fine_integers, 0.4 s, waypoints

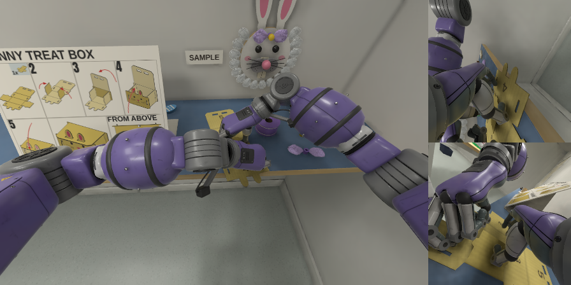R 505 -39 10, -2 21 -98, -28 94 20, 29, tips 16 16 107, 16 78 107, 6 43 74, -10 40 66. L 457 -87 2, 60 -5 -80, 8 100 0, 30, tips 16 -16 107, 16 -77 108, 6 -44 74, -10 -40 66. Base. Head 1 49. Camera 178 2 397, 66 1 -75, 2 -100 0
50460,-3853,983,-4369,30838,3264,2899,1611,1646,10667,1599,7761,10721,595,4330,7418,-975,4010,6629,45698,-8714,231,1017,24898,-382,2956,1594,-1594,10687,1600,-7735,10798,634,-4366,7450,-1037,-3998,6647,0,0,0,198,8499

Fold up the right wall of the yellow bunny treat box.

50518,-4015,1231,-4380,30874,3317,3076,1602,1443,10768,1612,7758,10744,593,4338,7418,-1040,4057,6652,45846,-8737,-362,983,24934,-451,3079,1840,-1494,10689,1599,-7834,10696,653,-4372,7489,-1034,-4036,6663,0,4,1,190,8497
